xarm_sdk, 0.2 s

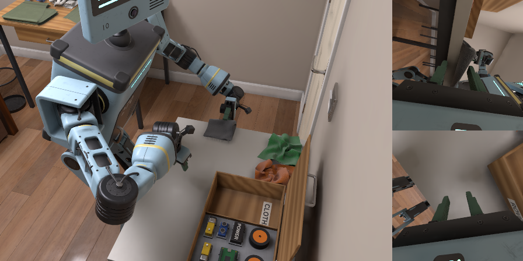R 322 -129 116, 8 25 -96, 94 -33 0, 40. L 403 254 2, 0 -100 0, -1 0 100, 48. Base. Camera 643 -932 1096, -22 69 -69, 96 29 -2
right.set_servo_cartesian([322.4, -129.3, 115.8, -179.8, -15.2, 70.7])
right.set_gripper_position(309)
left.set_servo_cartesian([403.1, 254.2, 1.8, 89.9, -0.4, 0.2])
left.set_gripper_position(369)
base.move(0.0, 0.0, 0.0)

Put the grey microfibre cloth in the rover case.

right.set_servo_cartesian([322.4, -129.2, 115.9, -179.8, -15.1, 70.8])
left.set_servo_cartesian([403.1, 254.2, 2.8, 89.9, -0.4, 0.2])
left.set_gripper_position(173)
